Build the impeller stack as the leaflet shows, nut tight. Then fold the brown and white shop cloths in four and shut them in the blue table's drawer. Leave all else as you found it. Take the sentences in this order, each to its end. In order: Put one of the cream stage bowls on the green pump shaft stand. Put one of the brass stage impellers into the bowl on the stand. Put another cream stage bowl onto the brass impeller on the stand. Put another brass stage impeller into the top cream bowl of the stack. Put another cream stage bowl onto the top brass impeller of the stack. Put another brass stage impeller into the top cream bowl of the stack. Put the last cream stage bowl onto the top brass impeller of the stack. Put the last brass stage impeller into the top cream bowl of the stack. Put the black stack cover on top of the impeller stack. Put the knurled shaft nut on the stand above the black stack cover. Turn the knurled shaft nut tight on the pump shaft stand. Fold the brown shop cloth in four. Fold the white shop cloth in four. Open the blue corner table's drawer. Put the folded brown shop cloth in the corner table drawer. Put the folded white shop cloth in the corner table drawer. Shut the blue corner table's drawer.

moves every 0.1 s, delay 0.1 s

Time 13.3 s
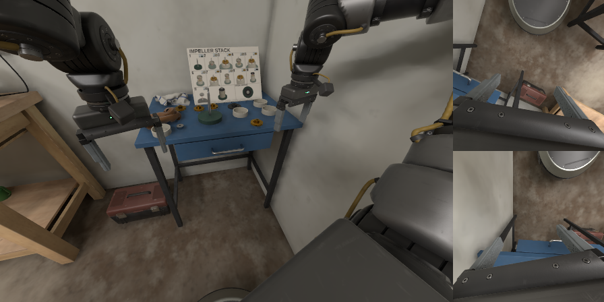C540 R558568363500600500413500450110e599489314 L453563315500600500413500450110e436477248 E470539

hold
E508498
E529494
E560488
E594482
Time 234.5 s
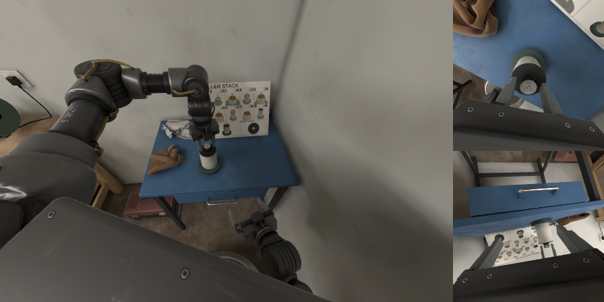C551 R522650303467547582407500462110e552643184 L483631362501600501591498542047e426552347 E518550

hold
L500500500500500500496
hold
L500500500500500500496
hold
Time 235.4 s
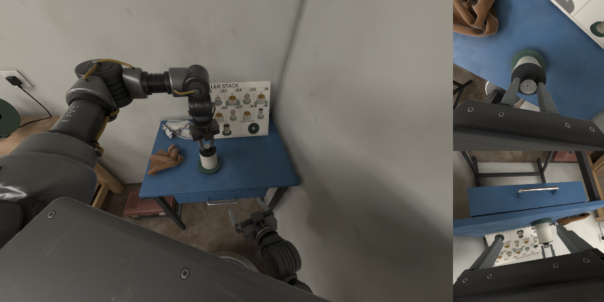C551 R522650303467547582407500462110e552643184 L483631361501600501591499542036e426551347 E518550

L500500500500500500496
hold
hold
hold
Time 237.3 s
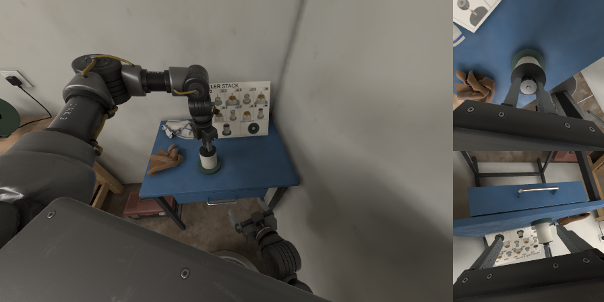C551 R522650303467547582407500462110e552643184 L483631362501600499562499422030e426549347 E518550

L500500500500543500500
L500500500500543500500
L500500500500543500500
L500500500500543500500
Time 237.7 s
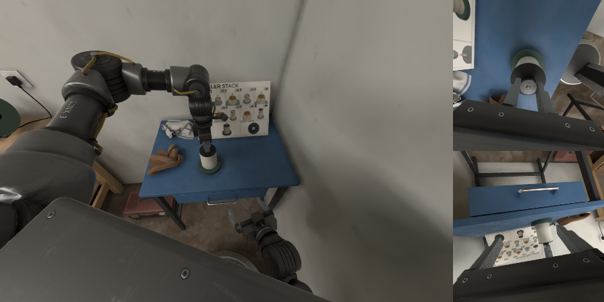C551 R522650303467547582407500462110e552643184 L483632361500600499507499400030e427547347 E518550

L500500500500544499500
L500500500500543499500
L500500500500543500500
L500500500500543500500
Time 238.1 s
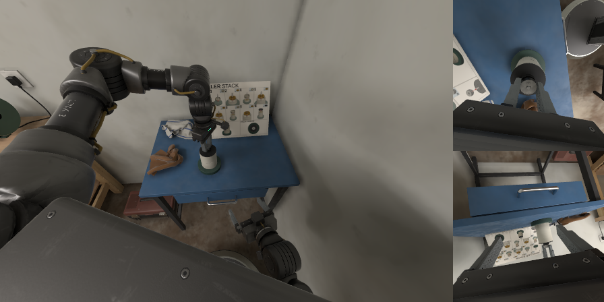C551 R522650303467547582407500462110e552643184 L483632361501600499449499414030e427545347 E518550

L500500500501543500500
L500500500501534500500
L500500500500518500500
hold
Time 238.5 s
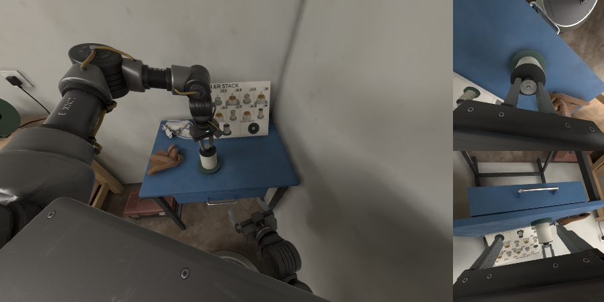C551 R522650303467547582407500462110e552643184 L483632361500600499410499456030e428543347 E518550

hold
L500500500500500500500
L500500500500500500517
hold
hold
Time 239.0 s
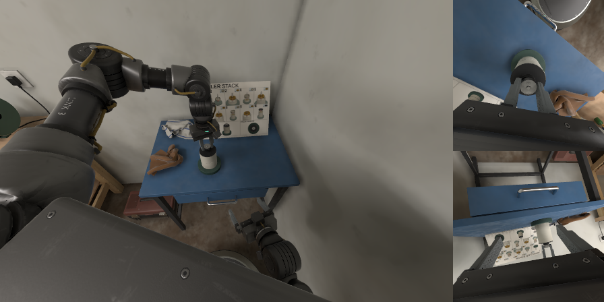C551 R522650303467547582407500462110e552643184 L483632361500600499409499458030e428543347 E518550

hold
hold
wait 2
L500500500500487500500
L500500500500463500500
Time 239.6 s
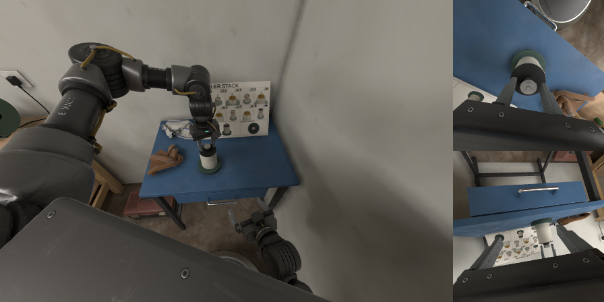C551 R522650303467547582407500462110e552643184 L483632361500600499410499457047e428543347 E518550

L500500500500443500500
L500500499500436500500
L500500499500435500500
L500500500500435500500
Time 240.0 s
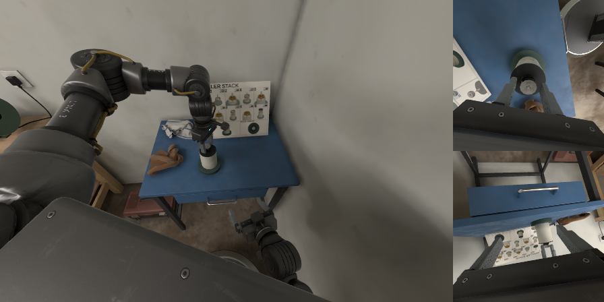C551 R522650303467547582407500462110e552643184 L483632361500600499463499407047e427546347 E518550

L501500500499435500500
L501500500499435500500
L500500500500435500500
L499500500500435500500
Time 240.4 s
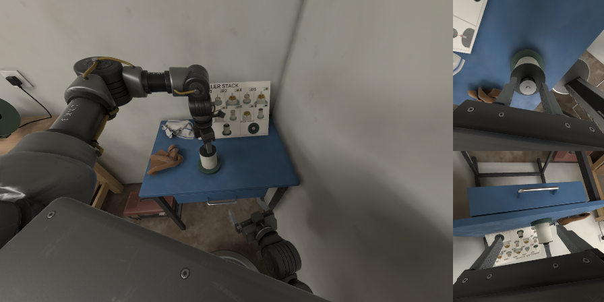C551 R522650303467547582407500462110e552643184 L483632361501600499559499420047e426551347 E518550

L500500500500435500500
L500500500500435500500
L501500500500435501500
L500499500499435500500
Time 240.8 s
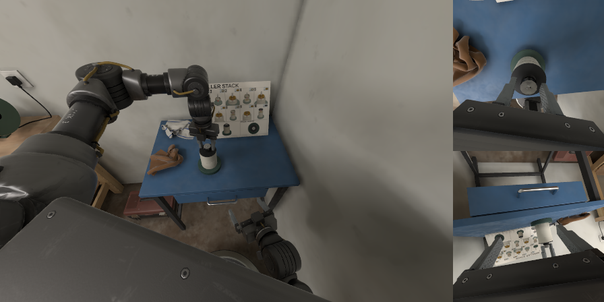C551 R522650303467547582407500462110e552643184 L483632362502600500599498485047e426553347 E518550

L500499500499448500500
L500500500500473500500
hold
hold
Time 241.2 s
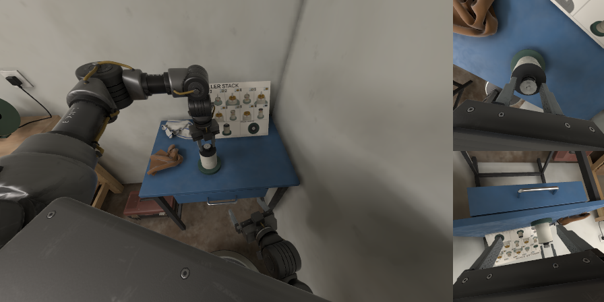C551 R522650303467547582407500462110e552643184 L483632362501600501591499542047e426553347 E518550

hold
hold
L500500500500500500496
hold
hold
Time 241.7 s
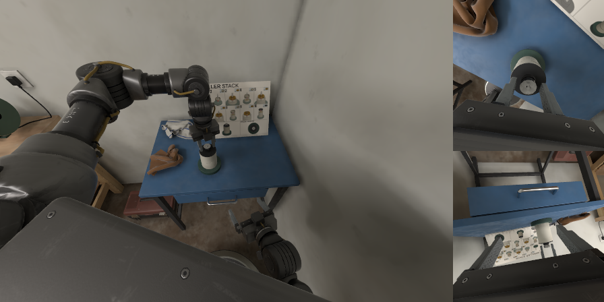C551 R522650303467547582407500462110e552643184 L483632362501600501591499542045e426553347 E518550

L500499500500500500496
hold
L500500500500500500496
hold
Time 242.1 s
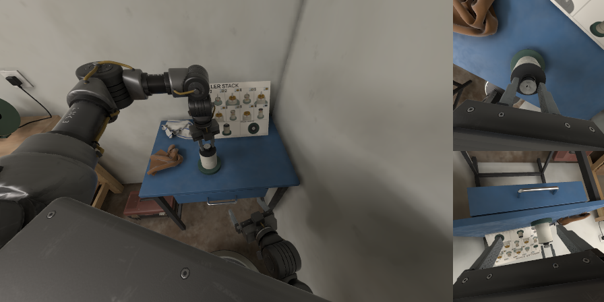C551 R522650303467547582407500462110e552643184 L483631362501600501591499542035e426553347 E518550

L500500499500500500496
hold
L500500500500500500496
hold
